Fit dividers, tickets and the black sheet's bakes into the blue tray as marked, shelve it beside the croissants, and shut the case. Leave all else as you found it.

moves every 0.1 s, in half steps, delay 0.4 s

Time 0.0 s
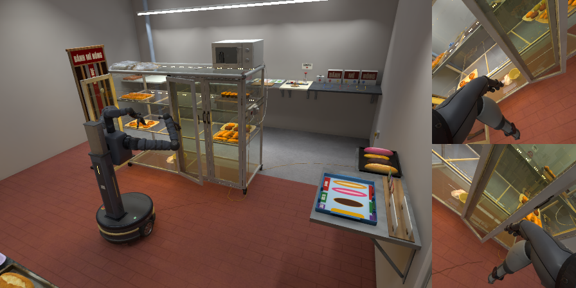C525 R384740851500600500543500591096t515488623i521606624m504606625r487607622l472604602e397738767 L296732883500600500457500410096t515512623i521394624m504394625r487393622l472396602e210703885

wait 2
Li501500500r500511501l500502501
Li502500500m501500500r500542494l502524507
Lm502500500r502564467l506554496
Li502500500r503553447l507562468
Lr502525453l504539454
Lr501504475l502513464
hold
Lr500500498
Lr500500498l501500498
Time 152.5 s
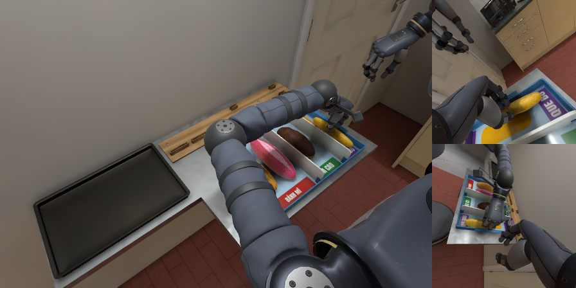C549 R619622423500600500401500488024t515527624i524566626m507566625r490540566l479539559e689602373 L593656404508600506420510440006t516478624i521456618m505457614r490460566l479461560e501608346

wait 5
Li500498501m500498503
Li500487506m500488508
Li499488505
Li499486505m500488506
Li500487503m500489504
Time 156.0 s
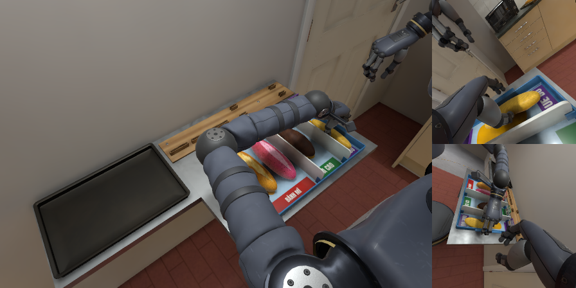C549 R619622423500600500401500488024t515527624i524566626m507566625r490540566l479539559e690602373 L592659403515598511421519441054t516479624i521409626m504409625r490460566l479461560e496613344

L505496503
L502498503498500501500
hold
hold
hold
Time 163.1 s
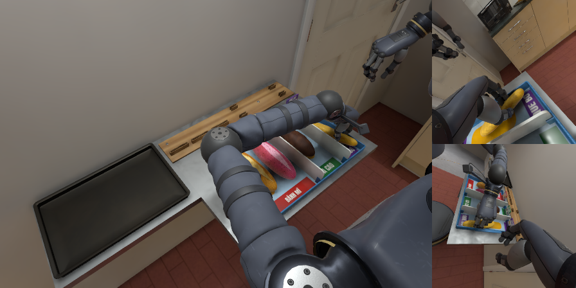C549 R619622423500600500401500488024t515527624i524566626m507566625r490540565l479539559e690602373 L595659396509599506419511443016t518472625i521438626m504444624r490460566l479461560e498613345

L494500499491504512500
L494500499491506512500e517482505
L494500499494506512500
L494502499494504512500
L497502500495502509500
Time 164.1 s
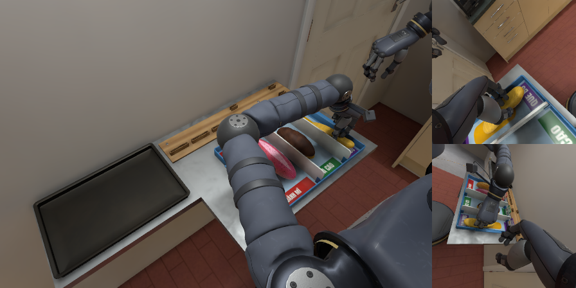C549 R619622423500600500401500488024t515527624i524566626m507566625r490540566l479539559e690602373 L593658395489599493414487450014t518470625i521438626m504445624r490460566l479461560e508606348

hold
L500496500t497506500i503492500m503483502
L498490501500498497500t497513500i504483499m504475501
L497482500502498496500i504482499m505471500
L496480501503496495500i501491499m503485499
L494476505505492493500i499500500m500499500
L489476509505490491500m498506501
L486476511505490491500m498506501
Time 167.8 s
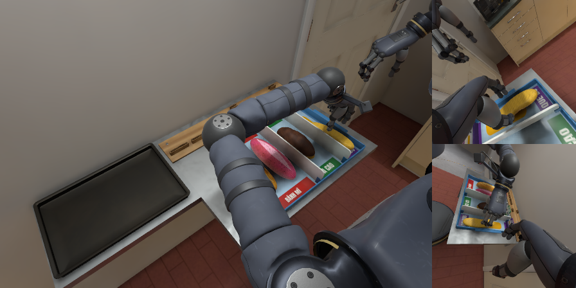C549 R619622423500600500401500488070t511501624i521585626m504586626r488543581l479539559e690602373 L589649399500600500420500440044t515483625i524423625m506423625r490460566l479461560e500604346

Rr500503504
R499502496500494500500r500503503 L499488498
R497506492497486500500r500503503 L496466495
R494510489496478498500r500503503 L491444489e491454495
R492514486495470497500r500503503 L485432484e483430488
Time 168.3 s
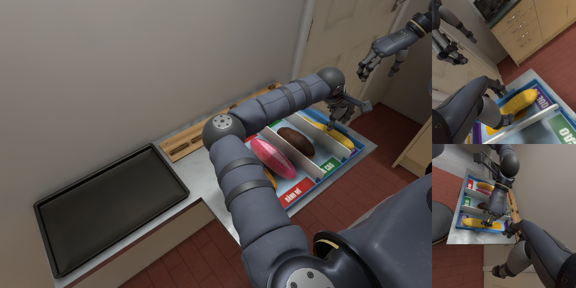C549 R619622423500600500401500488075t511501624i521591626m504591625r488546588l479539559e689602373 L589649399500600500420500440044t515483625i524423625m506423625r490460566l479461560e500604346

R489514483495466497500r500503503 L476430476e474438483
R489514483493464498500r500503503 L468440466
R489514483493464498500r500503503 L461448460500500500500
R489516483495466497500r500503503 L454450455
R490512485495472497500r500504503 L451448454
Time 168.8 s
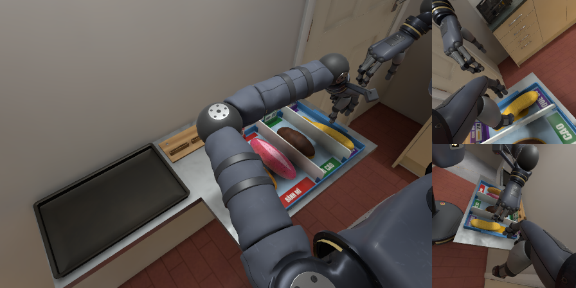C549 R618624420501600497405500469075t511501624i521591626m504591625r488551593l479539559e687602376 L587636396500600500420500440044t515483625i524423625m506423625r490460566l479461560e498595344

R494508489496480498500r500504503 L451450454
R498504494497488500500r500504503 L461458460e462474469
Rr500504503 L472470471e473480475
Rr500504503 L486484486
Rr500504503 L496494495
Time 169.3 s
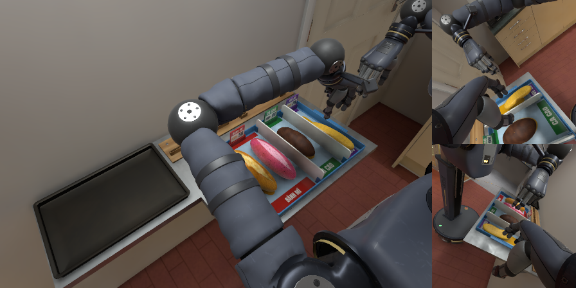C549 R615628416506600492418500443075t511501624i521591626m504591625r488556597l479539559e682603381 L575622385500600500420500440044t515483625i524423625m506423625r490460566l479461560e486587337

Rr500504503
Rr500504502
R499500498r500504502
R490508490r500505502 L499500498
R473520478
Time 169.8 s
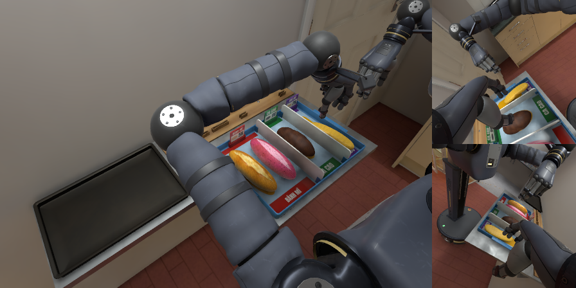C549 R615628415506599492420500440075t511501624i521591626m504591625r488562602l479539559e681603382 L570616380500600500420500440044t515483625i524423625m506423625r490460566l479461560e479583332

R456532466498500501500r500503502
R441540457497500502500r500502502
R440544456
R449542461r500502502
R460540468500502503500
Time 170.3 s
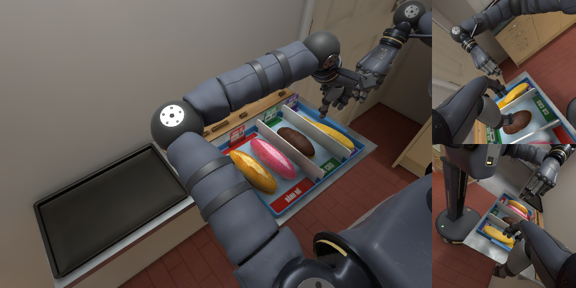C549 R611631412506599492420500440075t511501624i521591626m504591625r488568605l479539559e681603382 L570616379500600500420500440044t515483625i524423625m506423625r490460566l479461560e479583332

R469540476e498500504 L500500500
R479538483498500501500r500501502e498500501
R486534488e498506501
R492532493r500501502
R496532498r500502501
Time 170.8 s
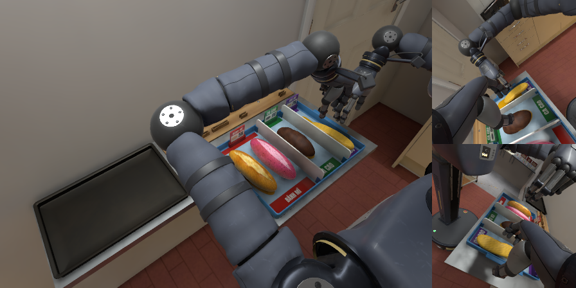C549 R598643402504599490420498441075t511501624i521591626m504591625r488571608l479539559e679606384 L570616379500600500420500440044t515483625i524423625m506423625r490460566l479461560e479583332

R500528500r500502501
R500520500r499502501
R500510500
Rr500501501
Rr500501501
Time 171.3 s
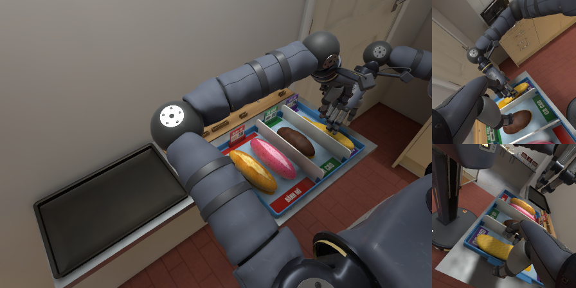C549 R595652400504599489420497440075t511501624i521591626m504591625r488573611l479539559e679608384 L570616380500600500420500440044t515483625i524423625m506423625r490460566l479461560e479583332

Rr500501501
Rr500501501
Rr500501501
Rr500501501
Rr500501501
Rr500501501
Rr500499501
Rr500502501
hold
Rr500503501
Rr500502501
hold
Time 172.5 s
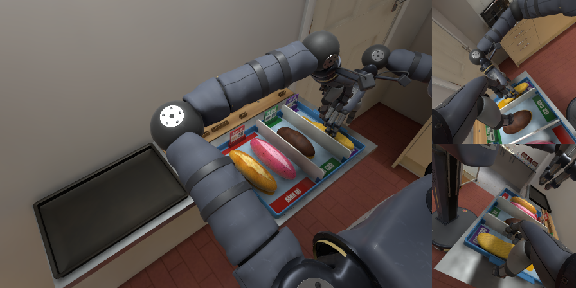C549 R595654400504599489420497440075t511501624i521591626m504591625r488577614l479539559e679608384 L570616380500600500420500440044t515483625i524423625m506423625r490460566l479461560e479583332

Rr500502501
hold
Rr500502501
hold
Rr500501501
Rr500501501
Rr500501501
Rr500502501l500500503
hold
Rr500502501l499500503
Rr500502501l499500503
Rr500502501l499500503
Rr500502501l499500503
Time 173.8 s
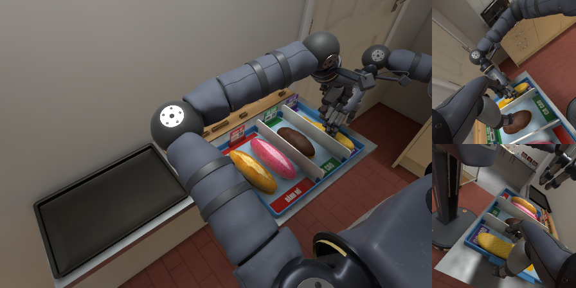C549 R595654400504599489420497440075t511501624i521591626m504591625r488583618l479539559e679608384 L570616380500600500420500440044t515483625i524423625m506423625r490460566l479461560e479583332

Rr500502501l499500503
Rr500502501l499501503
Rr500502501l499501503
Rr500502501l499501503
Rr500502501l500501503
Rr500502501l500501503
Rr500503500l500501503
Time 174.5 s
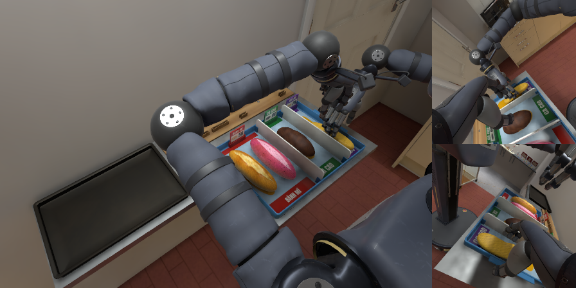C549 R595654400504599489420497440075t511501624i521591626m504591625r488588620l477539567e679608384 L570616380500600500420500440044t515483625i524423625m506423625r490460566l479461560e479583332

Rr500502500l500501503
Rl500502503
Rl500502503
Rl500502503
Rl500502503
Rl500498497
Rl500498497
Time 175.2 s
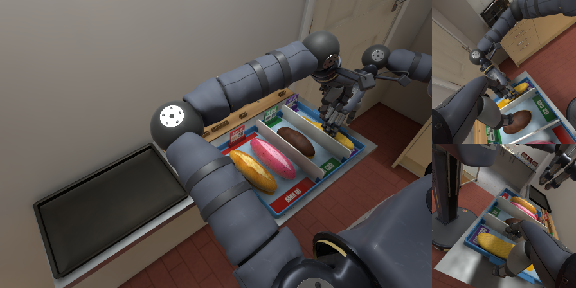C549 R595654400504599489420497440075t511501624i521591626m504591625r488592621l476542573e679608384 L570616380500600500420500440044t515483625i524423625m506423625r490460566l479461560e479583332

hold
Rl501498498
hold
Rl501498498
Rl501499498
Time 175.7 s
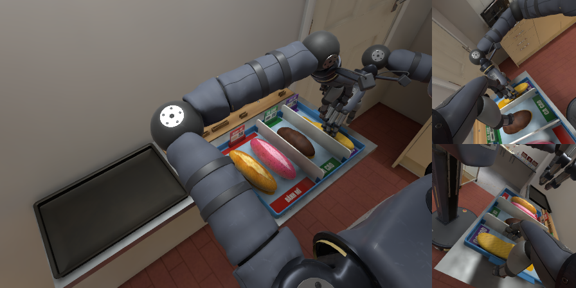C549 R595654400504599489420497440075t511501624i521591626m504591625r487592621l476542574e679608384 L570616380500600500420500440044t515483625i524423625m506423625r490460566l479461560e479583332

Rl501499498
Rl501499498
Rl501499498
Rl501499498
Rl501499498
Rl501499498
R500504500l501499499
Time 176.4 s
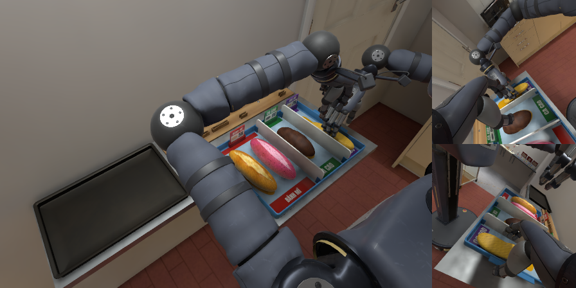C549 R595654400504599489420497440075t511501624i521591626m504591625r487592621l478539570e679608384 L570616380500600500420500440044t515483625i524423625m506423625r490460566l479461560e479583332

R500510500l501499499
R500518500l501499499
R500522500501500502500l501499498
R499524498l501499498
R499522498l501499498
R500520500l500499498
R501518502l500498498
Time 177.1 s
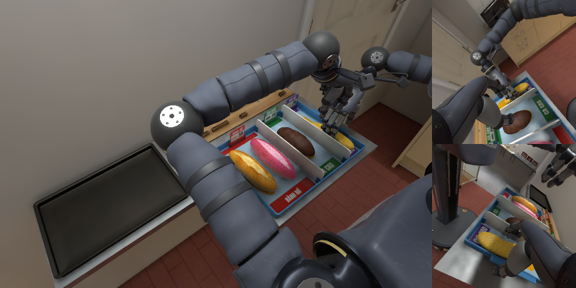C549 R595656400504599490420497440075t511501624i521591626m504591625r487592621l480537567e679609384 L570616380500600500420500440044t515483625i524423625m506423625r490460566l479461560e479583332

R503514500
R504506502
R505498503
R505492503
R504488505502500499500
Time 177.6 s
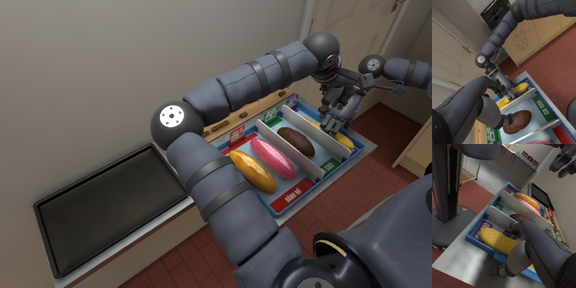C549 R595662400503599490420497440075t511501624i521591626m504591625r488593621l481535564e679610384 L570616380500600500420500440044t515483625i524423625m506423625r490460566l479461560e479583332

R504488505
R505488503500498497500
R507490505500498497500
R505490506502500499500
R507490505502500499500
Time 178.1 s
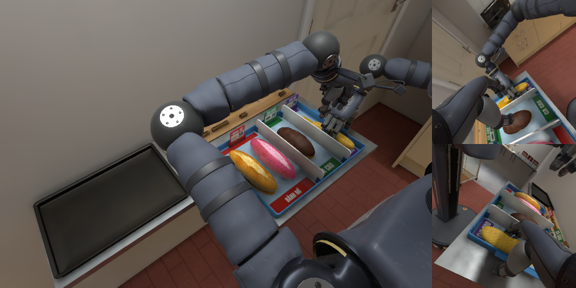C549 R596662401504599490420497440075t511501624i521591626m504591625r488593621l481534563e679610384 L570616380500600500420500440044t515483625i524423625m506423625r490460566l479461560e479583332

R507490505
R507490505502500499500
R507490505
R507490505
R507490505
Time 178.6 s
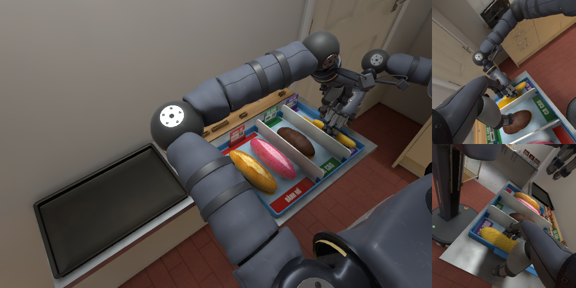C549 R598659402505599491420499440075t511501624i521591626m504591625r488593621l481534563e679609384 L570616380500600500420500440044t515483625i524423625m506423625r490460566l479461560e479583332

R508490507
R505490506
R502494503
R503496500
hold
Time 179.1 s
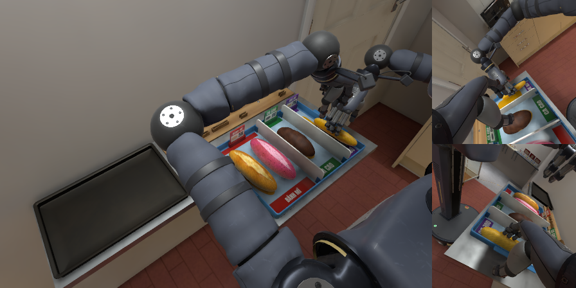C549 R600656404506600492420500440075t511501624i521591626m504591625r488593621l481534563e680609383 L570616380500600500420500440044t515483625i524423625m506423625r490460566l479461560e479583332

R500500500
hold
hold
hold
R503498500
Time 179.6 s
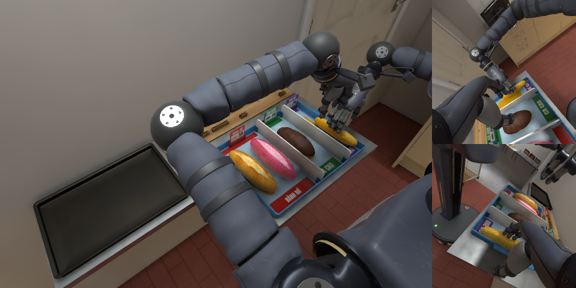C549 R601655405506600492420500440075t511501624i521591626m504591625r488593621l481534563e680608383 L570616380500600500420500440044t515483625i524423625m506423625r490460566l479461560e479583332

R505496503499500498500
R508496507
R507498505
R500504500
R492512493
R486518488
R484520487
R487524490
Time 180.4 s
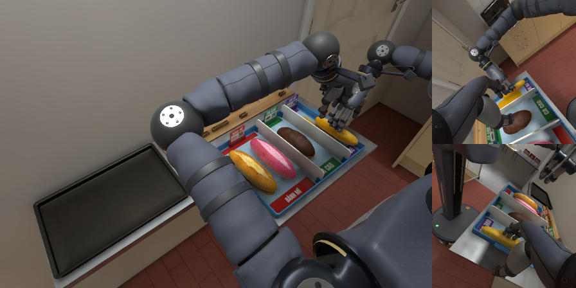C549 R602654406506599491420500440075t511501624i521591626m504591625r488593621l481534563e680608383 L570616380500600500420500440044t515483625i524423625m506423625r490460566l479461560e479583332

R491526495
R495522497
R499514498
R504502502
R507492505
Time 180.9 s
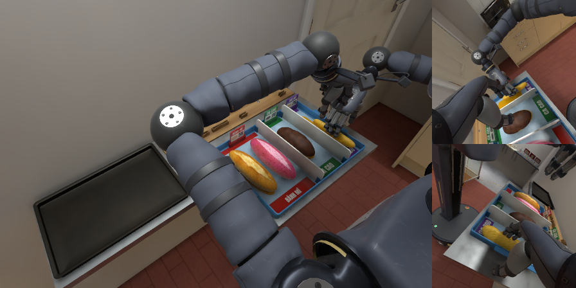C549 R599659403506599491420500440076t511501624i521592626m504591625r488593621l481534563e679610384 L570616379500600500420500440044t515483625i524423625m506423625r490460566l479461560e479583332

R507488505
R507486505
R507488505
R508492507
R508494507
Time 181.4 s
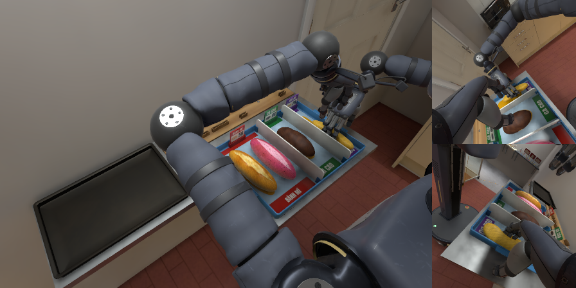C549 R598661403506599491420500440076t511501624i521593626m504592625r488594621l481534563e679610384 L570616379500600500420500440044t515483625i524423625m506423625r490460566l479461560e479583332

R507494505
R507494505
R507494505
R507492505
R505492503
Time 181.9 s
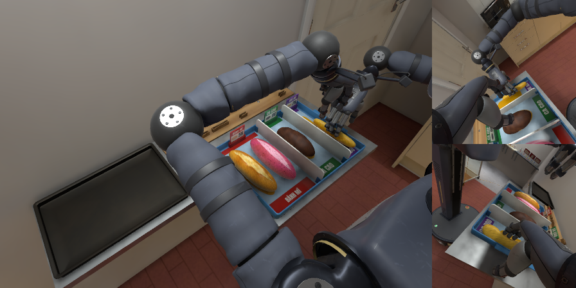C549 R600658404506599491420500440076t511501624i521592626m504592625r488593621l481534563e680610383 L570616379500600500420500440044t515483625i524423625m506423625r490460566l479461560e479583332

R504494502
R501496502
hold
R500498500
hold
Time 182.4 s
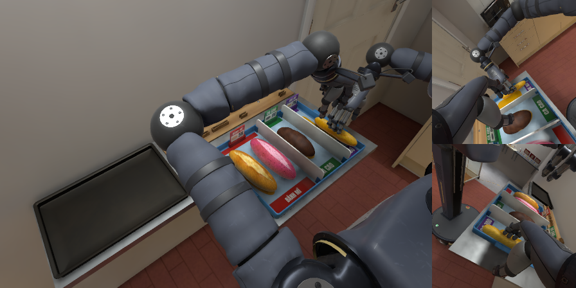C549 R602656405506599491420500440076t511501624i521592626m504592625r488593621l481534563e680609383 L570616380500600500420500440044t515483625i524423625m506423625r490460566l479461560e479583332

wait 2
R499500493
R500502484
R503504478
R501508476
R493512488
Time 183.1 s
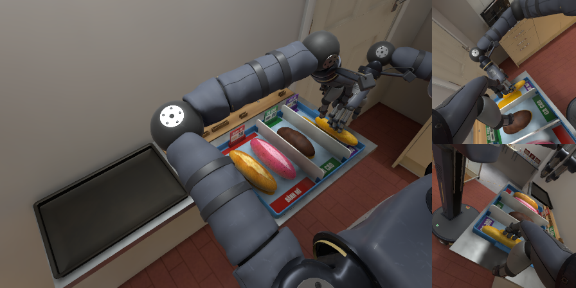C549 R602655406506599491420500440076t511501624i521592626m504591626r488593621l481534563e680609383 L570616380500600500420500440044t515483625i524423625m506423625r490460566l479461560e479583332

R485514504e490498510
R481512518
R480510523
R481512525
R486512524
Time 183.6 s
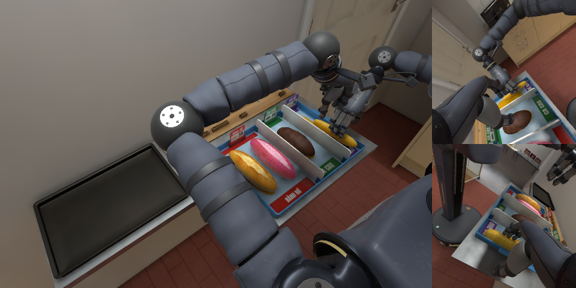C549 R602657401506599492420500440075t511501624i521591626m504592625r488593621l481534563e682609381 L570616379500600500420500440044t515483625i524423625m506423625r490460566l479461560e479583332

R496512514
R506512501
R513512490
R517510486i500499500
R514508489
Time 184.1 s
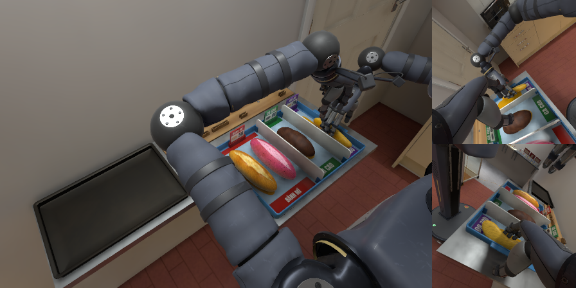C549 R597660407506599491420500440076t511501624i521592626m504592625r488593621l481534563e676610386 L570616379500600500420500440044t515483625i524423625m506423625r490460566l479461560e479583332

R509506493
hold
Ri500498500
R502500499
hold
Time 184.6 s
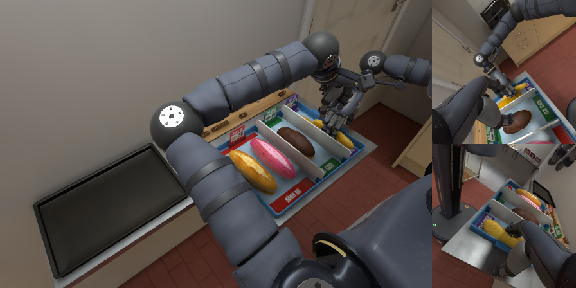C549 R599662405506599492420500440076t511501624i521592626m504592625r487594621l481534563e679610384 L570616379500600500420500440044t515483625i524423625m506423625r490460566l479461560e479583332

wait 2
R501498502
R501494502
R500492500
R502490499501502502500
R502490499
R500490500
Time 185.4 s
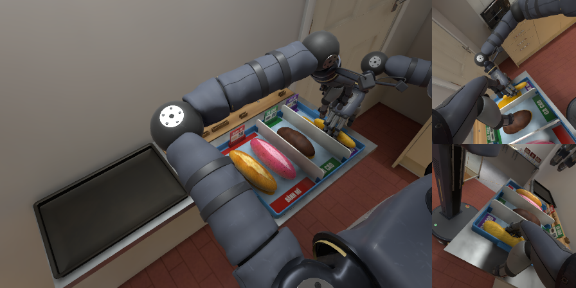C549 R600662405507599491420500440076t511501624i521592625m504592625r487594621l481534563e679610384 L570616380500600500420500440044t515483625i524423625m506423625r490460566l479461560e479583332

R500490500
R501490502
R501490502
R501490502
R503492500
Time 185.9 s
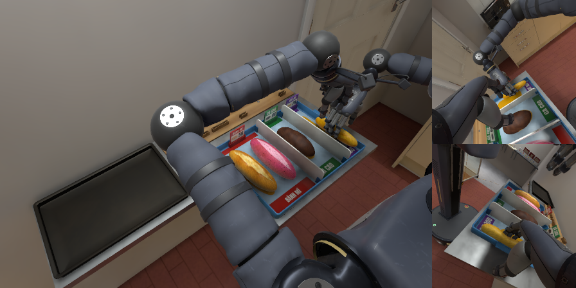C549 R600660405506600492420500441076t511501624i521591625m504592625r487593621l481534563e680610383 L570616380500600500420500440044t515483625i524423625m506423625r490460566l479461560e479583332

hold
R500498500
hold
hold
hold
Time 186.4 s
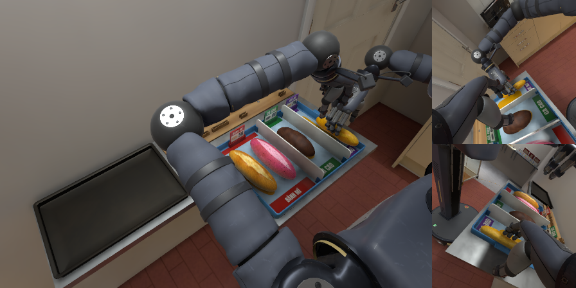C549 R600658405506600492420500441075t511501624i521591626m504592626r488593621l481534563e680609383 L570616380500600500420500440044t515483625i524423625m506423625r490460566l479461560e479583332

hold
R501498502500498500500
R504496502
R504492502
R505490503499500498500
R505488503
R505488503
R505490503
R504490502
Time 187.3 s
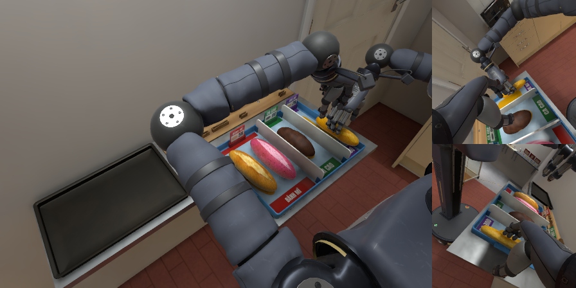C549 R601656405506599492420500440076t511501624i521591626m504592626r488593621l481534563e680609383 L570616380500600500420500440044t515483625i524423625m506423625r490460566l479461560e479583332

R500486500
R499484498
R499486498
R500486500
R501490502
